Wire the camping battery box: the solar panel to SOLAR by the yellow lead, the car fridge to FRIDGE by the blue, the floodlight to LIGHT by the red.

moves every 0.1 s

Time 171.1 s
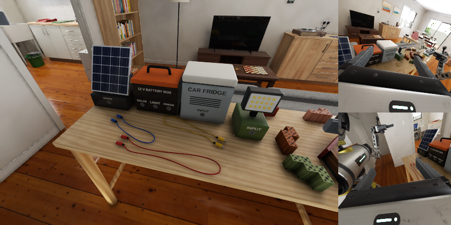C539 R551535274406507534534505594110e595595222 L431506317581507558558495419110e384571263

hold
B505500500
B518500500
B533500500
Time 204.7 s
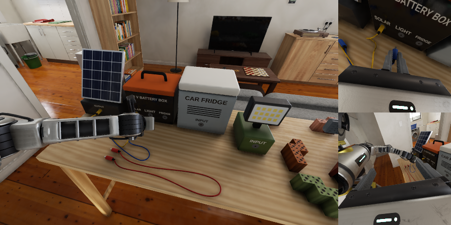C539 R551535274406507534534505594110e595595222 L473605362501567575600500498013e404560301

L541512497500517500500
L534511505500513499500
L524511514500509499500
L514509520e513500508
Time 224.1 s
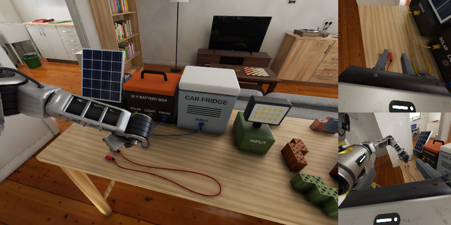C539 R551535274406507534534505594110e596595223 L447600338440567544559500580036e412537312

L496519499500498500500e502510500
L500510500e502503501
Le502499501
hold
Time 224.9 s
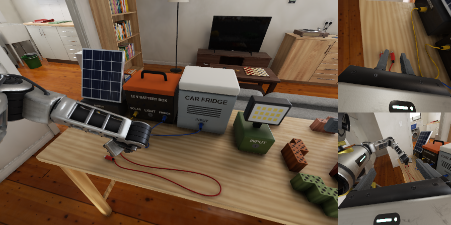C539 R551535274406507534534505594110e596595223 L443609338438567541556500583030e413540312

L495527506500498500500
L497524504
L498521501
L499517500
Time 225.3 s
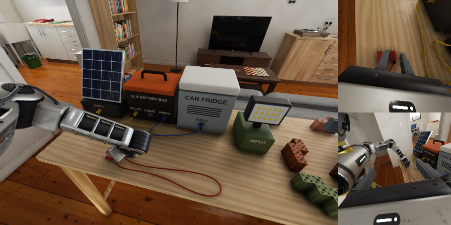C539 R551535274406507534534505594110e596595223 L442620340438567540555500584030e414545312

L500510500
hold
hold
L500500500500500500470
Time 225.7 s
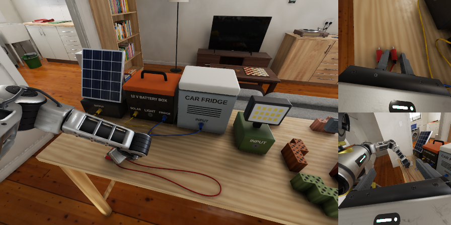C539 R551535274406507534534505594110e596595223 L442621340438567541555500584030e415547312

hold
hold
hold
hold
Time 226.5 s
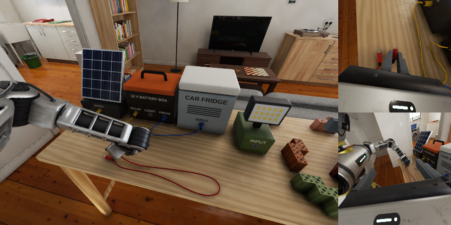C539 R551535274406507534534505594110e596595223 L442615340438567541555500584014e413544312

L506469508500509500500
L510481511500514500500
L513495513500517500500e499491500
L513501515500518500500e500493500
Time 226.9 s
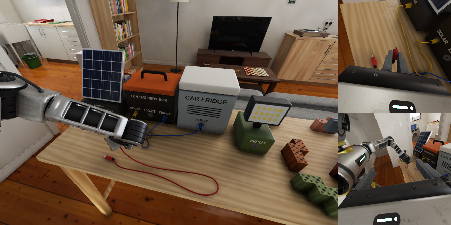C539 R551535274406507534534505594110e596595223 L447607345449567554572500569014e411538311

L514501514500518500500e497494499
L514501513500518500500e495495498
L513501514500518500500e496494498
L513502514500518500500
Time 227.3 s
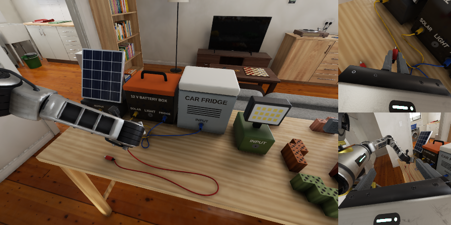C539 R551535274406507534534505594110e595595222 L453607351465567565588500547014e410536311

L514502513500518500500
L514501512500518499500
L514501513500518499500
L514501512500518500500
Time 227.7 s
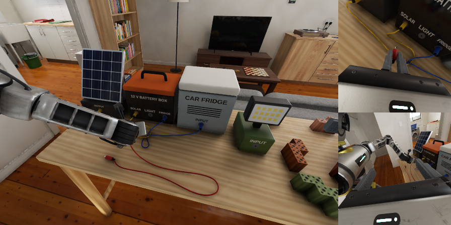C539 R551535274406507534534505594110e596595223 L459608357484567572598500521014e407534309

L514501512500518500500
L514501512500518500500
L514501512500518500500
L514501511500517499500e492502496
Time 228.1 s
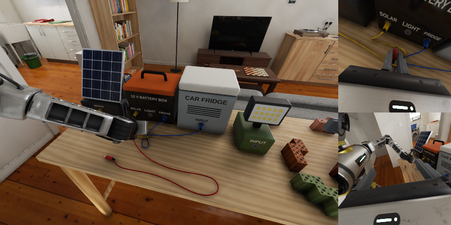C539 R551535274406507534534505594110e596595223 L465608362502567574600500497014e404534307

Re501501501 L513502512500516499500e492508494
L512504517500512500500e498511498
L510505522500508500500e507508504
L508507523e511504507
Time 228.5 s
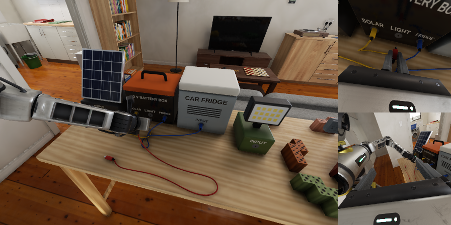C539 R551535274406507534534505594110e595595223 L470611371516567572598500478014e403537307

L506506521e512501508
L503504512
L501501504
hold
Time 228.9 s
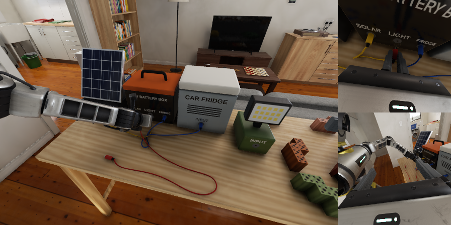C539 R551534274406507534534505594110e596595223 L471611375516567572597500478014e407537309

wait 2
L500500501
L501500503
L502500504500501500500
L502501504
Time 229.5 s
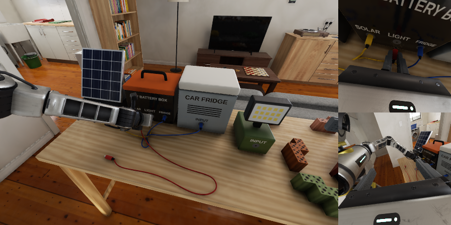C539 R551535274406507534534505594110e596595223 L472611376517567572597500477014e407537310

L501500505
L501500505
L501500505
L501500505
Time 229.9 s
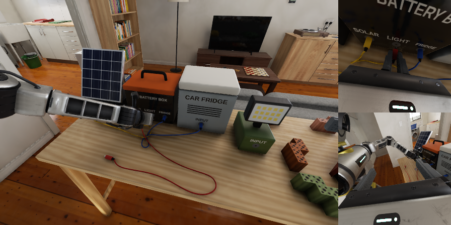C539 R551535274406507534534505594110e596595223 L472611378517567572597500477014e409537310

L502500505
L502500505
L501500505
L500500505
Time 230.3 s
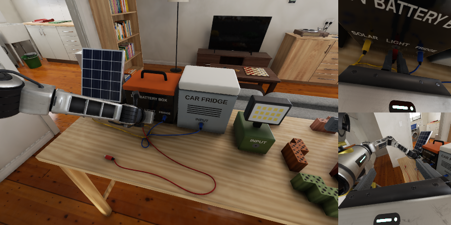C539 R551535274406507534534505594110e596595223 L473612380517568572597500477014e410537311

L502499506
L502499507
L502499509
L502499510
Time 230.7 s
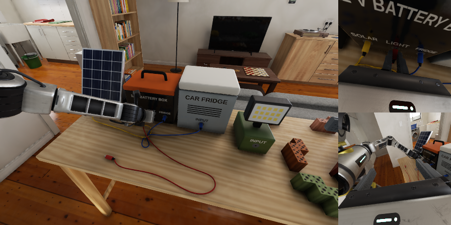C538 R551534274406507534534505594110e596595223 L473612382517568571597500477014e411537312

L503499511
L503499511
L500500501500500500500
hold
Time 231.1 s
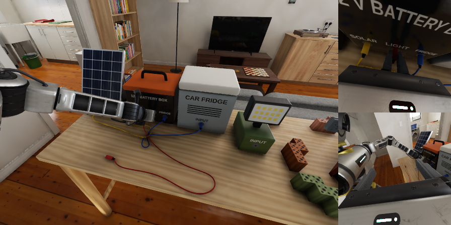C539 R551535274406507534534505594110e596595223 L474612383517569571597500477014e412537312

hold
hold
L501500501
hold
L501500501501501500500
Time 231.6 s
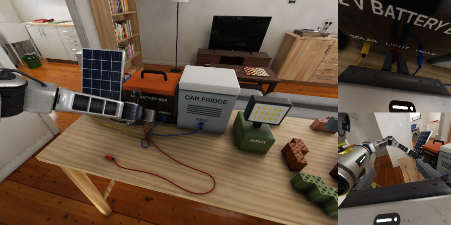C539 R551535274406507534534505594110e596595223 L474612382517568571597500477014e411537312

L501499500
L500499499
L500499498501500500500
hold
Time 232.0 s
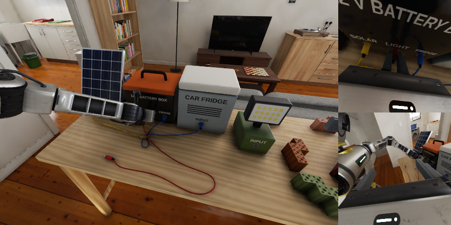C539 R551535274406507534534505594110e596595223 L473612382517568572597500477014e411537311

hold
hold
L500500500
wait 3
L500500499500500500517
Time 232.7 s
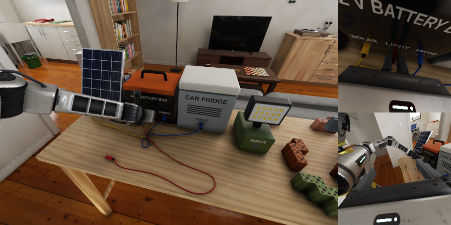C539 R551535274406507534534505594110e596595223 L474612382517568572597500477014e411537311

hold
hold
hold
L500499500500500500506
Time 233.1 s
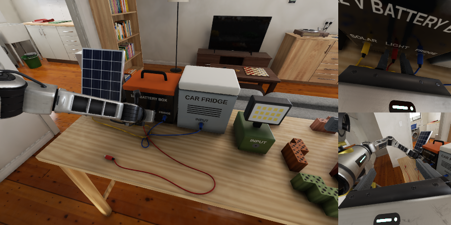C539 R551535274406507534534505594110e596595223 L474612382517568572597500477031e411537311

L499490495
L497479487
L493474478500498500500
L489476472500495500500e482489488
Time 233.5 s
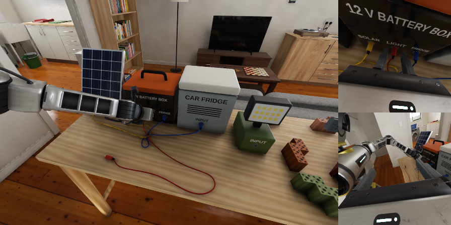C539 R551535274406507534534505594110e596595223 L473606378517567572597500477037e406534309

L486485472500490500500e487494491
L484494475500485500500e494499496
L483499476501482500500e499503499
L482499476501481500500
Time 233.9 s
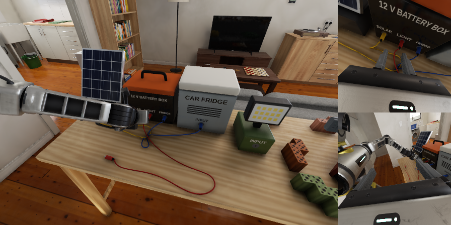C539 R551535274406507534534505594110e596595223 L466600365501567574600500498037e402533306

L482500476500481500500
L483499477501482500500
L483499476501482501500
L483499475500482501500
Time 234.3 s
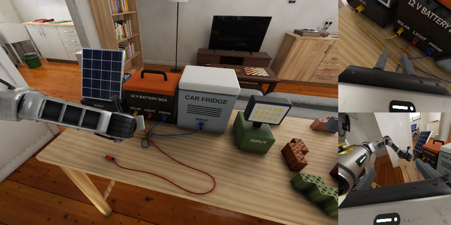C539 R551534274406507534534505594110e596595223 L459599356484566573598500522037e402535306

L483500475500482501500e505502504
L483500475501482500500e505501504
L483499475501482500500
L483499475500482501500
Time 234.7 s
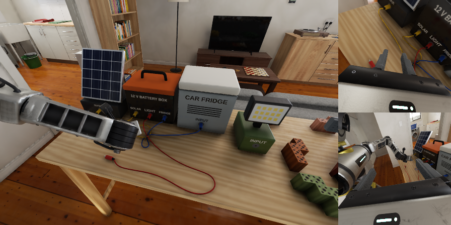C539 R551535274406507534534505594110e596595223 L451599344464565567588499547037e404537307

L484499475500482501500e507503504
L484500474500482500500e507499504
L485502476501483500500e504501503
L486507479500485501500e504507502
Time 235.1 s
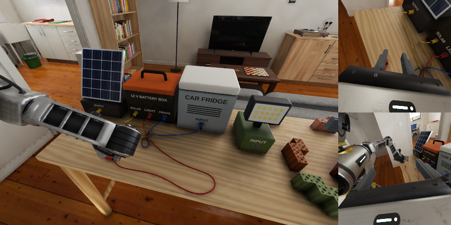C539 R551535274406507534534505594110e596595223 L443599332446565554570499571037e406537309

L491515486500490501500
L497520495500496500500
L500515499
L500506500
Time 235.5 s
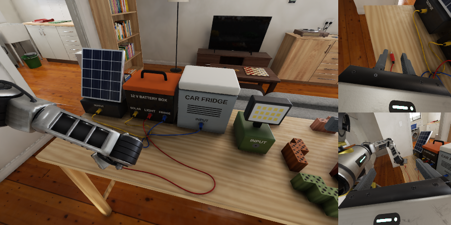C539 R551534274406507534534505594110e596595223 L441605328441564549563500577037e408542309

hold
hold
hold
L497511503500497500500
L495523506500494500500
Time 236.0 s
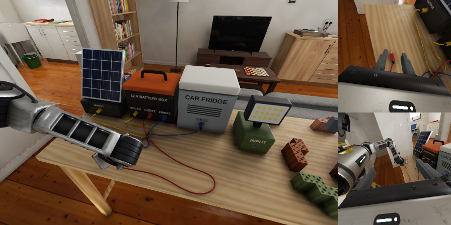C539 R551534274406507534534505594110e596595223 L441607329440564548562499579037e408543309

L495527505500495500500
L497524503500497500500
L499521502
L500517501500499500500
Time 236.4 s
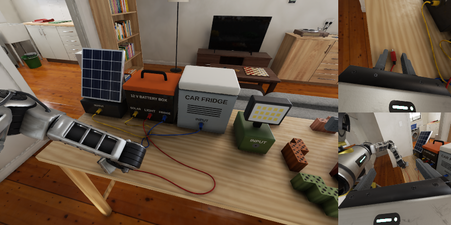C539 R551534274406507534534505594110e596595223 L439618330437564544557500582037e410548310

L500509500
hold
hold
L500500500500500500464
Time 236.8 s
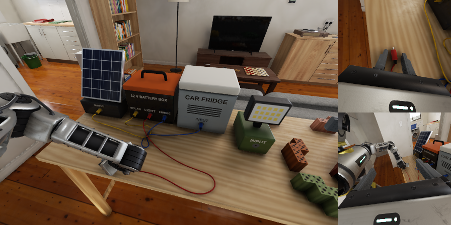C539 R551534274406507534534505594110e596595223 L439621330437564544557500582037e411550310

hold
hold
hold
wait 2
L500486500e497490501
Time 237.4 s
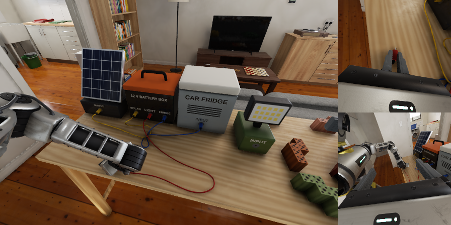C539 R551534274406507534534505594110e596595223 L439621330437564544557500582013e411550310

L502471500500501500500e495483501
L512464502500505500500e500482503
L524466504500509500500
L536477506500513500500
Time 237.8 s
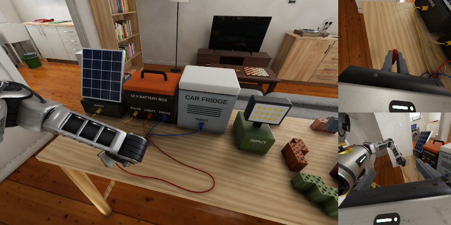C539 R551534274406507534534505594110e596595223 L445607331441565548563500578013e411542311

L544489508500516500500e531489515
L547495508500518500500e537488515
L548496507500518500500e535490512
L549496507500518500500
